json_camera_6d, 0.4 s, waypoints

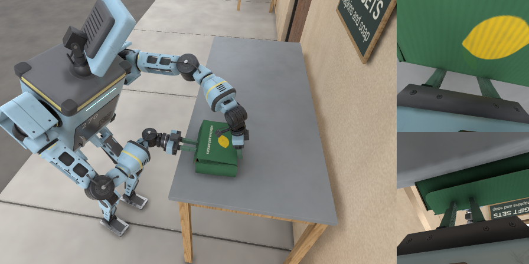R -18 65 1202, 98 19 -3, 15 -71 69, 30. L 192 82 1200, 20 71 68, 14 -71 70, 70. Base. Camera 973, 0 -70 -71
{"right": {"position": [-0.018, 0.065, 1.202], "rotation": [-0.110, 0.680, 0.725, 0.154, -0.709, 0.688], "gripper": 0.030}, "left": {"position": [0.192, 0.082, 1.200], "rotation": [-0.971, 0.045, 0.235, 0.135, -0.706, 0.695], "gripper": 0.070}, "base": [0.000, 0.000, 0.000]}

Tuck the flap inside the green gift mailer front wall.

{"right": {"position": [-0.014, 0.063, 1.197], "rotation": [-0.103, 0.680, 0.726, 0.161, -0.709, 0.686], "gripper": 0.030}, "left": {"position": [0.189, 0.085, 1.201], "rotation": [-0.972, 0.041, 0.230, 0.135, -0.706, 0.695], "gripper": 0.070}, "base": [0.000, 0.000, -0.001]}
